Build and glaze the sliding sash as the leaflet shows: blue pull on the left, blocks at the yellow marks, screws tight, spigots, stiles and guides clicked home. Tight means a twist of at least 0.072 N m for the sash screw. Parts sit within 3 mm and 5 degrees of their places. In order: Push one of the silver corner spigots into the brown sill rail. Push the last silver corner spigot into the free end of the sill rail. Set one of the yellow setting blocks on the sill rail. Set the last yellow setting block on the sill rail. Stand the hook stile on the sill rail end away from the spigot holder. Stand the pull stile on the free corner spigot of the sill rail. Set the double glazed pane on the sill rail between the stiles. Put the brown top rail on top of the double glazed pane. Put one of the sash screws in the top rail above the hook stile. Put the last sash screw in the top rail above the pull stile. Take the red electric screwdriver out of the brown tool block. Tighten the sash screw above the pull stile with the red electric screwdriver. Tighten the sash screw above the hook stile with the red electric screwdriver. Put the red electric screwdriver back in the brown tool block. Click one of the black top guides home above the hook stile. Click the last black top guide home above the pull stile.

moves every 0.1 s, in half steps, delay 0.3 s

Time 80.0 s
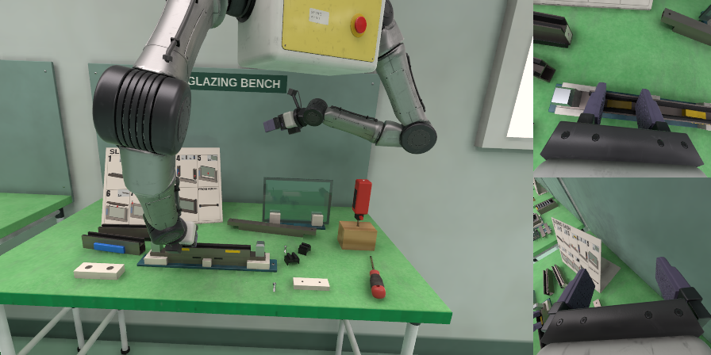C516 R508523518424534555559500581094e621521469 L447597427502564577600500498047e462504341

L462470509493480498500
L444480523489472497500
L440486527487466496500
L436490529486464497500
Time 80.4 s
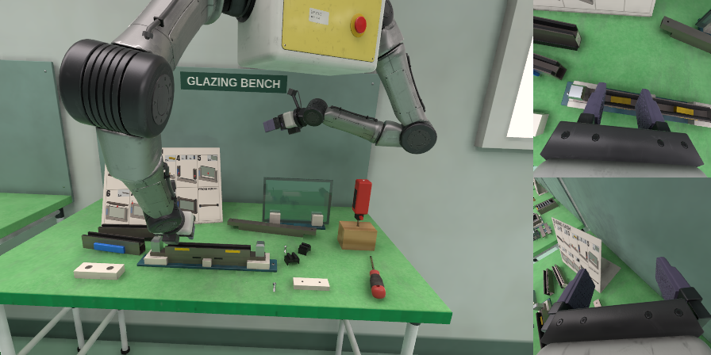C516 R508523517424534555559500581094e621521469 L445589425498566575600500502047e455498336

L440492527486464497500
L442494529487464496500
L444494529489464494500
L447496529490464493500
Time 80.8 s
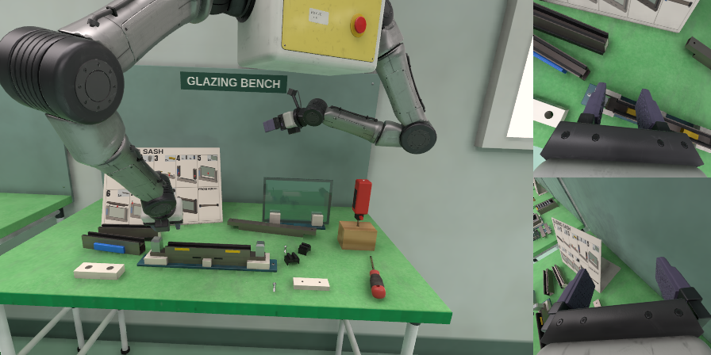C516 R508523517424534555559500581094e621521469 L433586430484572568597499524047e436495341

L451498530492462494500
L457500530493462496500
L463502531494462497500e514536526
L466504531497462497500
